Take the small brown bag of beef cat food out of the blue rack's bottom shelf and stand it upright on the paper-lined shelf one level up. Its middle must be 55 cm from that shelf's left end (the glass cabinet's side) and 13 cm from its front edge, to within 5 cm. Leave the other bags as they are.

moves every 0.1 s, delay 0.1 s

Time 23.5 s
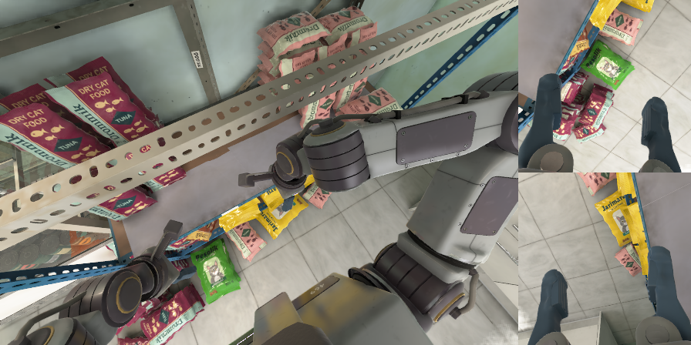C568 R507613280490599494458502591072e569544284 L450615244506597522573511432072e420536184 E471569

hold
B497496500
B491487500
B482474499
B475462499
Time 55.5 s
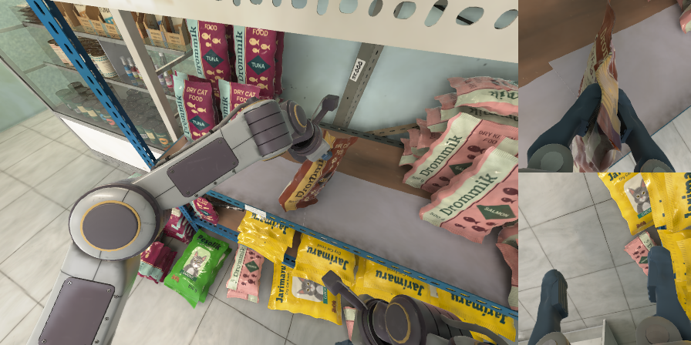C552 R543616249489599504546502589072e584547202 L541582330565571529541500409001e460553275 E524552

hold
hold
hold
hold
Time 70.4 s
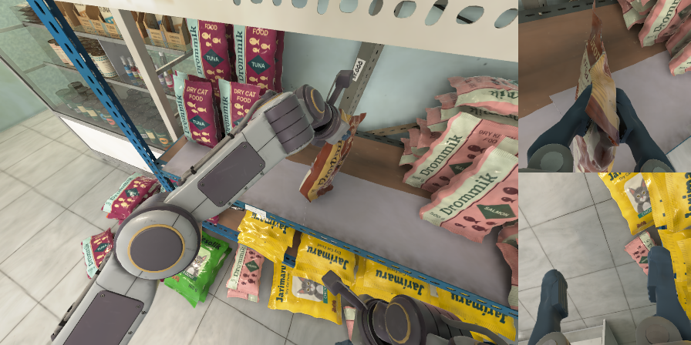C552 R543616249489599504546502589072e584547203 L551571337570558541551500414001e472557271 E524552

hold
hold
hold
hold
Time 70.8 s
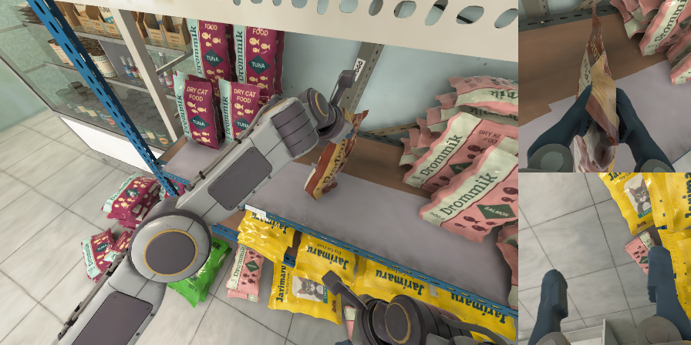C552 R543616249489599504546502589072e584547203 L553571338571556543552500415001e474559271 E524552

hold
hold
hold
L500499499
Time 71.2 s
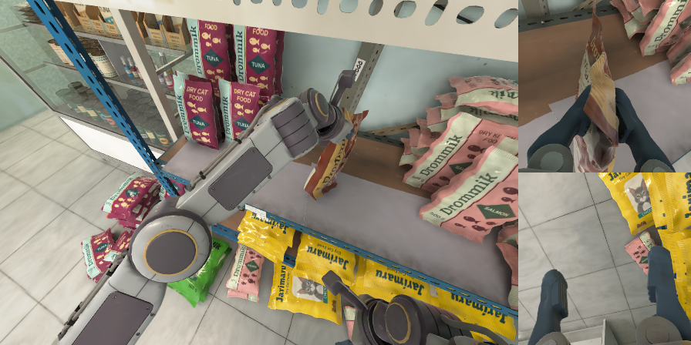C552 R543616249489599504546502589072e584547203 L553571338571556543552500415001e474559271 E524552

hold
hold
hold
hold
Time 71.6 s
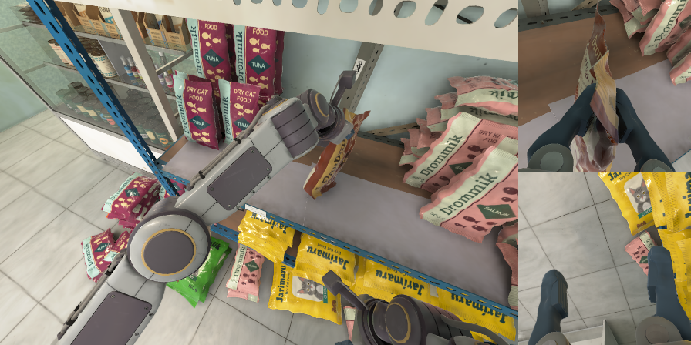C552 R543616249489599504546502589072e584547203 L553571338571556543552500415001e473558271 E524552

hold
hold
hold
hold
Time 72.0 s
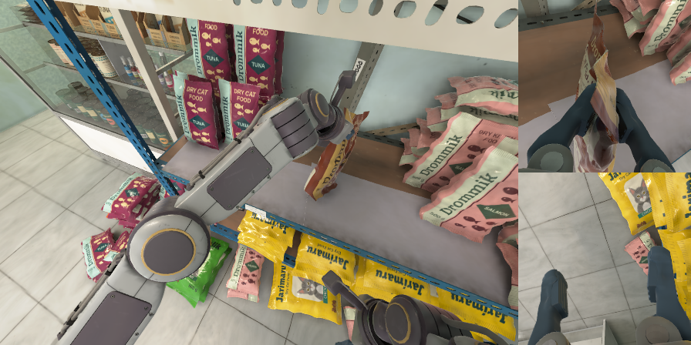C552 R543616249489599504546502589072e584547203 L553571338571556543552500415001e473558271 E524552

hold
hold
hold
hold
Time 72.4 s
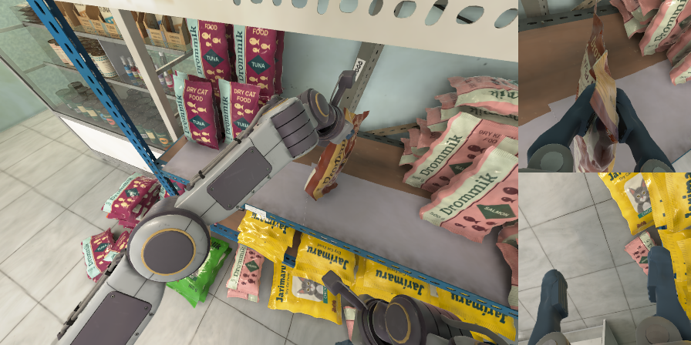C552 R543616249489599504546502589072e584547203 L553571338571556543552500415001e473558271 E524552

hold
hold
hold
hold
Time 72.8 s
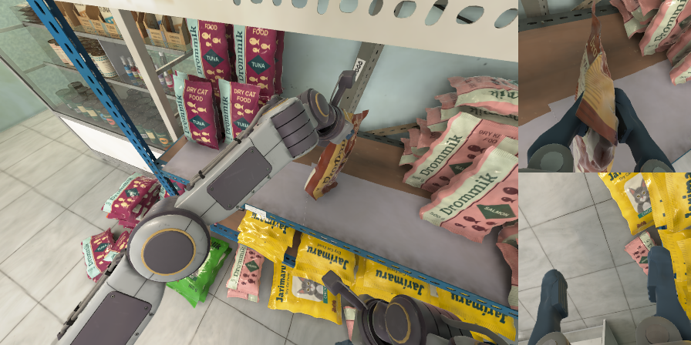C552 R543616249489599504546502589072e584547203 L553571338571556543552500415001e473558271 E524552

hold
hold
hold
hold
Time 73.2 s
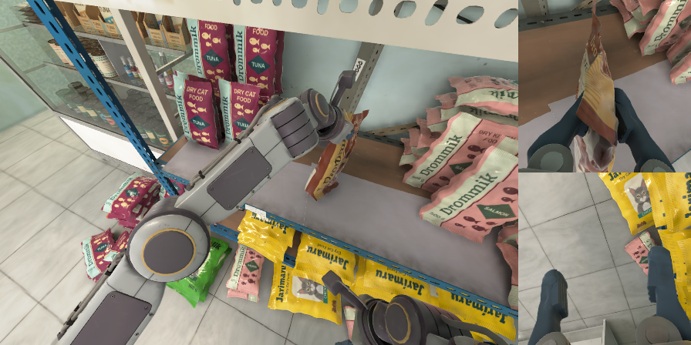C552 R543616249489599504546502589072e584547203 L553571338571556543552500415001e473558271 E524552

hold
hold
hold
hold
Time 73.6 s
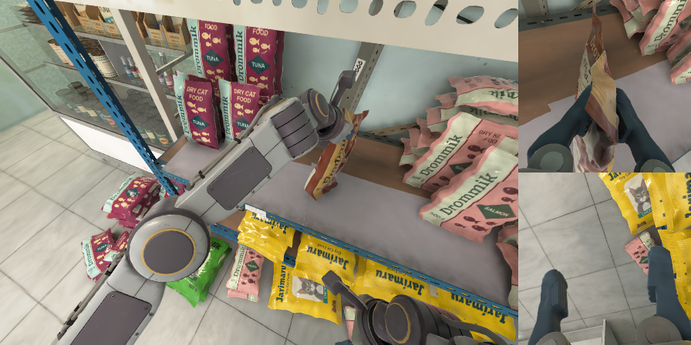C552 R543616249489599504546502589072e584547203 L553571338571556543552500415001e473558271 E524552

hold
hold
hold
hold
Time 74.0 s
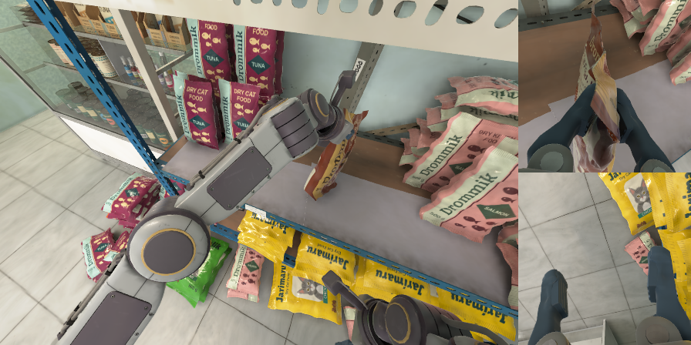C552 R543616249489599504546502589072e584547203 L553571338571556543552500415001e473558271 E524552

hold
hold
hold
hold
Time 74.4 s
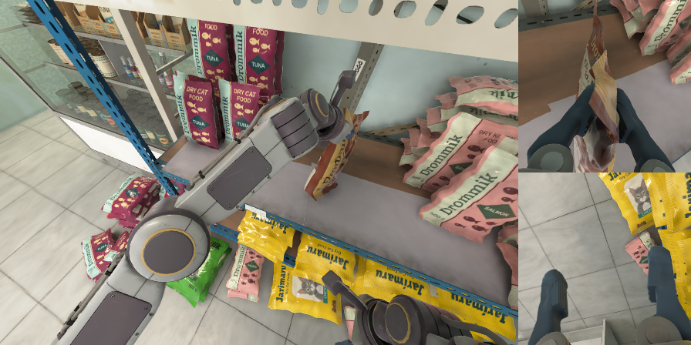C552 R543616249489599504546502589072e584547203 L553571338571556543552500415001e473558271 E524552

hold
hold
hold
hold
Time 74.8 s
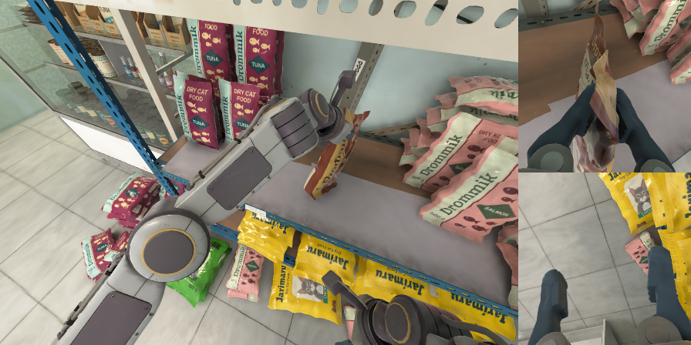C552 R543616249489599504546502589072e584547203 L553571338571556543552500415001e473558271 E524552

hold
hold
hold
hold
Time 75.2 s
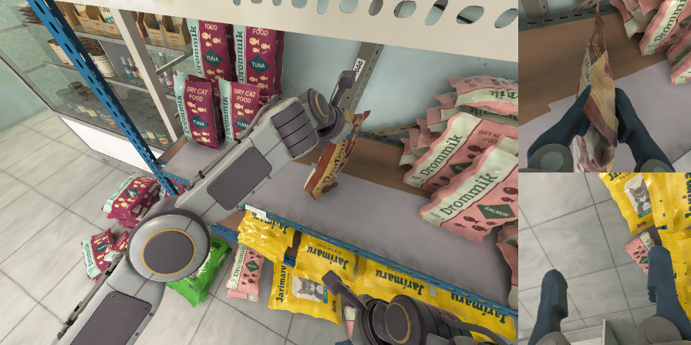C552 R543616249489599504546502589072e584547203 L553571338571556543552500415001e473558271 E524552

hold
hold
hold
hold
